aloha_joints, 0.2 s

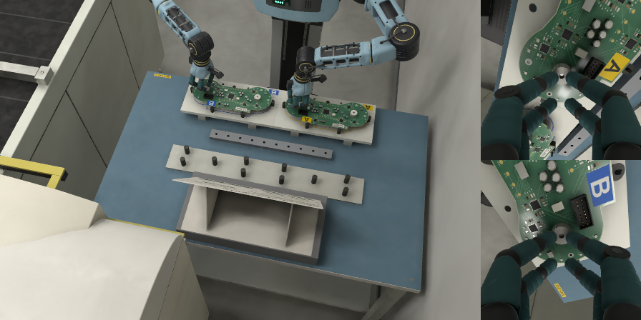R joints 62 72 -74 125 76 -91 73, 372 -284 86, -3 -8 -100, 94 -35 0, 9, tips 19 -12 131, 19 13 131, -19 12 131, -19 -12 131. L joints 93 37 -107 119 83 -71 -71, 381 73 86, 4 -8 -100, 90 44 0, 7, tips 19 13 131, 19 -10 131, -19 -12 131, -19 13 131. Torso joints 738. Base. Camera 1472 163 1526, -49 -14 -86, -23 97 -3
[1.630, 0.638, -1.868, 2.078, 1.454, -1.239, -1.234, 0.06, 0.019, 0.013, 0.131, 0.019, -0.010, 0.131, -0.019, -0.012, 0.131, -0.019, 0.013, 0.131, 1.075, 1.263, -1.286, 2.188, 1.318, -1.580, 1.267, 0.08, 0.019, -0.012, 0.131, 0.019, 0.013, 0.131, -0.019, 0.012, 0.131, -0.019, -0.012, 0.131, 0.738, 0.000, 0.000, 0.000]

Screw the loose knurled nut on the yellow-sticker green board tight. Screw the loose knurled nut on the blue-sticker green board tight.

[1.630, 0.636, -1.872, 2.074, 1.462, -1.235, -1.314, 0.11, 0.019, 0.014, 0.132, 0.019, -0.014, 0.132, -0.019, -0.012, 0.131, -0.019, 0.013, 0.131, 1.073, 1.262, -1.289, 2.188, 1.319, -1.584, 1.345, 0.10, 0.019, -0.015, 0.132, 0.019, 0.012, 0.131, -0.019, 0.012, 0.131, -0.019, -0.013, 0.131, 0.737, 0.000, 0.000, 0.000]
